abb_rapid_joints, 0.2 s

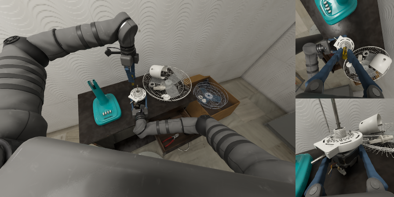R joints 47 4 -108 90 -11 -98 -44, 508 148 344, 95 29 -11, 29 -96 -2, 92. L joints 93 41 -86 106 -126 118 115, 499 170 542, -1 2 -100, 100 -2 -1, 13. Camera 92 12 942, 57 9 -81, 16 -99 0
T_ROB_R: MoveAbsJ [47.1,3.9,-108.1,90.0,-10.8,-97.9,-43.7], vmax, fine, tool0;
T_ROB_R: g_MoveTo 92.3;
T_ROB_L: MoveAbsJ [93.3,40.6,-86.2,106.2,-125.8,118.4,114.7], vmax, fine, tool0;
T_ROB_L: g_MoveTo 13.5;

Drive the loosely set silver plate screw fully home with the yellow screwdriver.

T_ROB_R: MoveAbsJ [47.2,3.8,-108.2,89.8,-10.7,-97.7,-43.8], vmax, fine, tool0;
T_ROB_R: g_MoveTo 82.5;
T_ROB_L: MoveAbsJ [93.1,40.1,-86.6,106.1,-126.2,118.4,115.0], vmax, fine, tool0;
T_ROB_L: g_MoveTo 0.0;
